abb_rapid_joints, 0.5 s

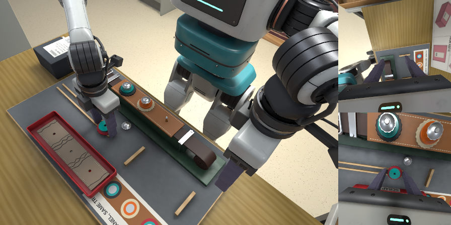R joints 94 15 -101 76 -84 82 -118, 518 -56 31, 0 0 -100, 3 100 0, 60. L joints 103 54 -81 93 99 -108 -51, 469 309 202, 0 0 -100, 100 -3 0, 74. Torso joints 351. Base. Camera 703 304 602, -50 -35 -79, -65 76 7
T_ROB_R: MoveAbsJ [94.0,15.1,-100.9,76.3,-84.0,81.6,-118.0], vmax, fine, tool0;
T_ROB_R: g_MoveTo 60.2;
T_ROB_L: MoveAbsJ [103.0,54.1,-81.5,93.0,99.2,-108.3,-50.9], vmax, fine, tool0;
T_ROB_L: g_MoveTo 74.2;
Set_torso [350.7];
Set_base [0.0,0.0,0.0];

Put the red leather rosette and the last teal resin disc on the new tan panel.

T_ROB_R: MoveAbsJ [94.0,15.1,-100.9,76.4,-83.9,81.6,-117.9], vmax, fine, tool0;
T_ROB_R: g_MoveTo 54.2;
Set_base [-0.1,0.0,0.0];
